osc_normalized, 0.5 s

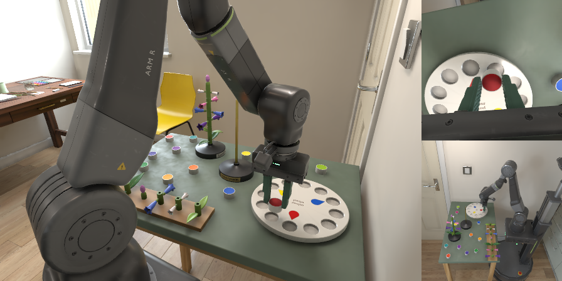R 396 -179 873, 0 1 -100, 0 100 1, 31. Base. Camera -90 -311 1258, 77 48 -43, 51 -86 -3

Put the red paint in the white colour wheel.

[-0.036, -0.209, -0.081, 0.000, 0.000, 0.000, 0.48, 0.000, 0.000, 0.000]
